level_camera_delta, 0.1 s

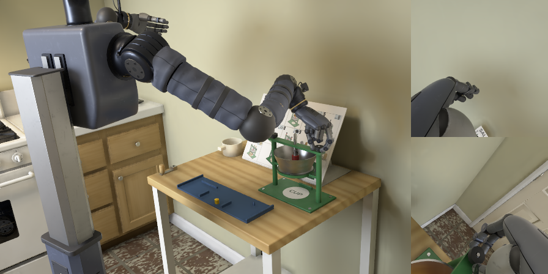R 322 485 1217, 0 100 0, 79 0 -61, 16, tips 7 33 123, 27 63 126, 5 63 125, -10 43 56, -22 42 51. L -166 83 1613, 98 19 0, 3 -16 -99, 96, tips 15 12 123, 21 -106 124, 4 -106 125, -13 -107 122, -28 -104 102. Base. Camera 693, -3 33 94, 100 8 0

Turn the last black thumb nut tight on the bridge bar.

R500500500500502501485t512515496i496490497m500493497r500500500l500500500 L500500500t500500500 B500500500
